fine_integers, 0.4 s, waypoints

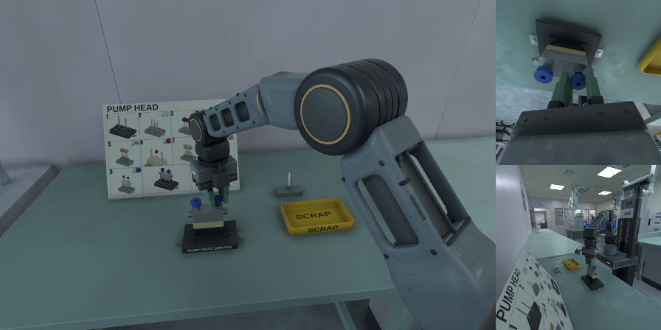R 486 310 132, 0 0 -100, 43 -90 0, 24. Base. Camera -86 253 544, 87 -3 -49, -5 -100 -2
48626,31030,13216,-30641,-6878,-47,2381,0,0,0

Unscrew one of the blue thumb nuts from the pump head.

48522,31024,13497,-30651,-6862,-42,3881,18,0,-2
